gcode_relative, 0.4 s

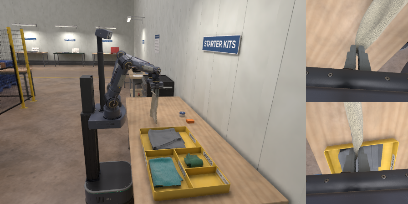R 459 -118 1137, 9 -3 -100, 100 1 9, 5. L 458 151 1125, 9 1 -100, -87 -48 -9, 4. Base. Camera 168 -1728 1594, 15 94 -30, 99 -15 2

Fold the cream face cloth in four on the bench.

T1 G91 G1 X0.0 Y0.0 Z0.0 A0.0 B0.0 C0.0 S6.1
T2 G91 G1 X0.0 Y0.0 Z0.0 A0.0 B0.0 C0.0 S6.4
